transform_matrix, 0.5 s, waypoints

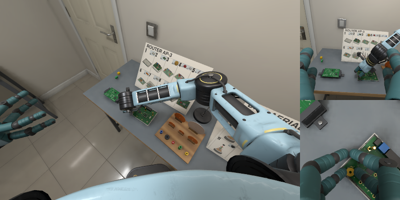R 479 50 897, 42 2 -91, 4 -100 0, 0, tips 19 -10 129, 19 7 128, -19 14 130, -19 -13 130. L 339 303 1180, 71 -70 -7, -70 -71 7, 112, tips 19 66 131, 19 -66 131, -19 -66 131, -19 66 131. Base. Camera 124 -9 1457, 57 -8 -81, -14 -99 0
right matrix: 0.905 0.040 0.424 0.479 0.037 -0.999 0.016 0.050 0.424 0.001 -0.905 0.897; gripper: 0.000; thumb: 0.019 -0.010 0.129; index: 0.019 0.007 0.128; middle: -0.019 0.014 0.130; ring: -0.019 -0.013 0.130
left matrix: 0.099 -0.700 0.707 0.339 -0.002 -0.710 -0.704 0.303 0.995 0.069 -0.072 1.180; gripper: 0.112; thumb: 0.019 0.066 0.131; index: 0.019 -0.066 0.131; middle: -0.019 -0.066 0.131; ring: -0.019 0.066 0.131
base: 0.000 0.000 0.000

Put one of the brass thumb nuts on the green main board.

right matrix: 0.879 0.042 0.475 0.479 0.039 -0.999 0.016 0.048 0.476 0.005 -0.880 0.893; middle: -0.019 0.007 0.128; ring: -0.019 -0.007 0.128
left matrix: 0.099 -0.701 0.707 0.339 -0.003 -0.710 -0.704 0.303 0.995 0.068 -0.072 1.181
